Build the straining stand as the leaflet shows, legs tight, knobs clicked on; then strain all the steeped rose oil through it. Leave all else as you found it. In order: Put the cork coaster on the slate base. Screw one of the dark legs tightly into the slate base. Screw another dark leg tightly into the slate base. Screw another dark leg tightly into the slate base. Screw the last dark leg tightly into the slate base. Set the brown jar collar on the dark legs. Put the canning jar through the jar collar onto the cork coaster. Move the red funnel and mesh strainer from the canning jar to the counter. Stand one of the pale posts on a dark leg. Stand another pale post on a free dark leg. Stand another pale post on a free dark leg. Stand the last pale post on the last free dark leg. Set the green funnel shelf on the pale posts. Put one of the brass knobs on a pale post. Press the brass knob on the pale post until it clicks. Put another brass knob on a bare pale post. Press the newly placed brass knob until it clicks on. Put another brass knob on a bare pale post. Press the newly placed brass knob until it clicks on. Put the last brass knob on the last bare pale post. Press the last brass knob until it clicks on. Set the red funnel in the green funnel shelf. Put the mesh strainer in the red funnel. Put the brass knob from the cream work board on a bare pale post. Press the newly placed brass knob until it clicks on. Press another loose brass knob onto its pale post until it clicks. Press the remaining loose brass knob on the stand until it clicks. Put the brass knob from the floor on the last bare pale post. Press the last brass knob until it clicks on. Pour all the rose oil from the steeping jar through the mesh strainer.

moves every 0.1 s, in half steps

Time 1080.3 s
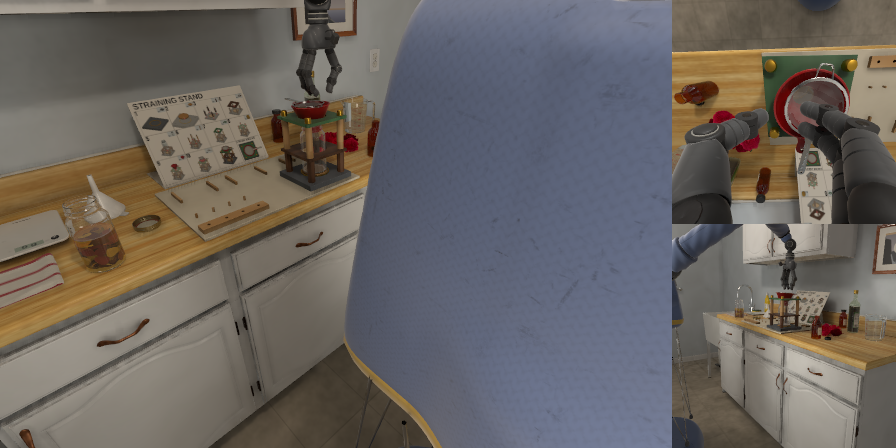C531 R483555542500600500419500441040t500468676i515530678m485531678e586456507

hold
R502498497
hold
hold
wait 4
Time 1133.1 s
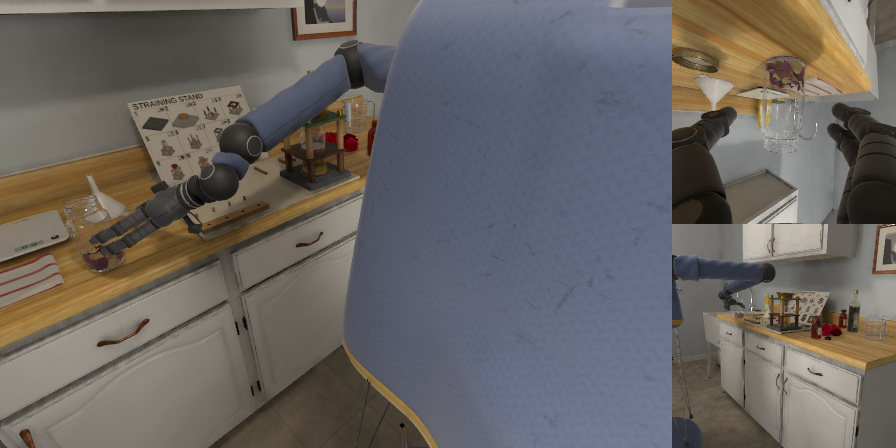C531 R376602413409541506493500400125t500425676i515573678m485573678e508534507

R525462494
R518472496
R510486497
hold
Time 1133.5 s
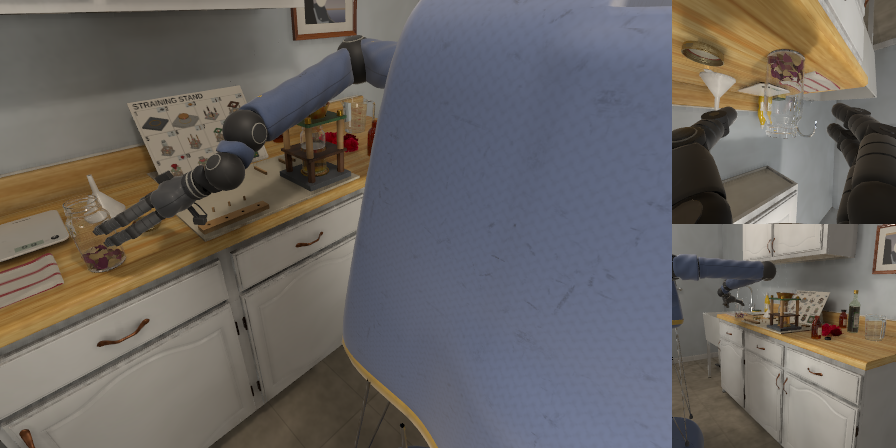C531 R379597413409541506493500400125t500425676i515573678m485573678e510531508

hold
hold
hold
hold
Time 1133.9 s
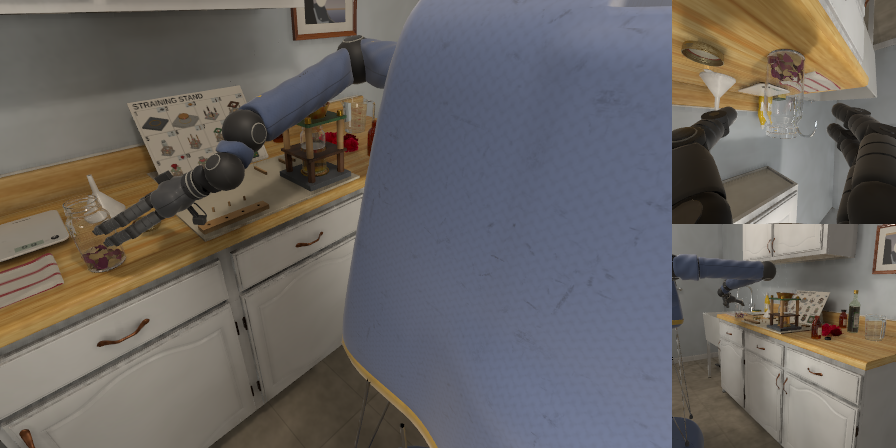C531 R379597413409541507493500400125t500425676i515573678m485573678e510531508

R501498496
hold
hold
hold
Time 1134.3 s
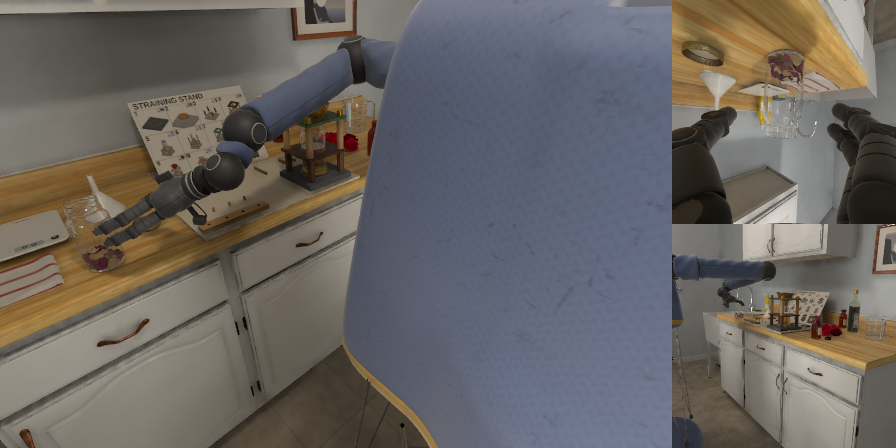C531 R379597413409541507493500400125t500425676i515573678m485573678e510531508

hold
hold
hold
hold
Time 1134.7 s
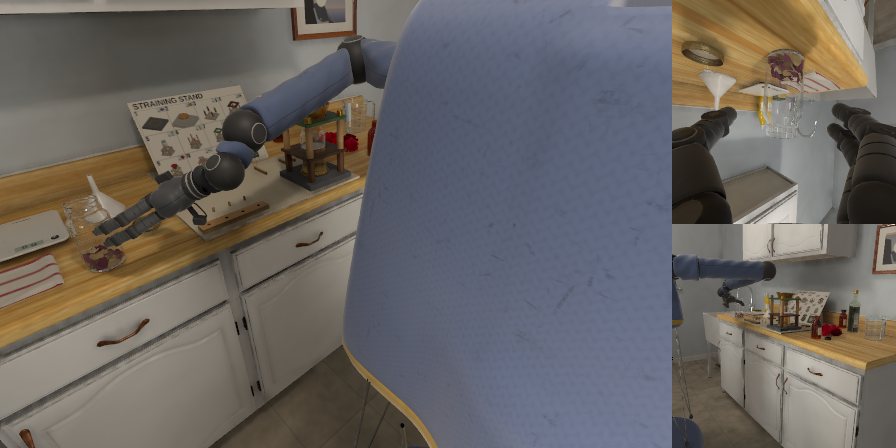C531 R379597413409541507493500400125t500425676i515573678m485573678e510531508

hold
hold
hold
hold
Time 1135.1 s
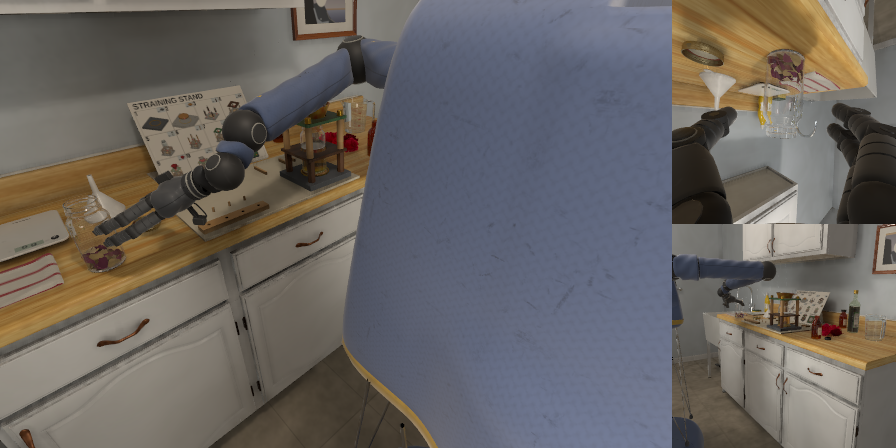C531 R379597413409541507493500400125t500425676i515573678m485573678e510531508

hold
hold
hold
hold
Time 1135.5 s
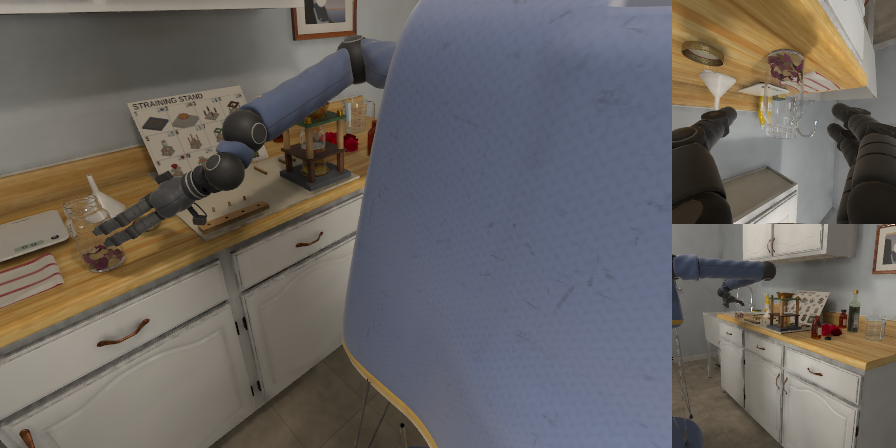C531 R379597413409541507493500400125t500425676i515573678m485573678e510531508

done
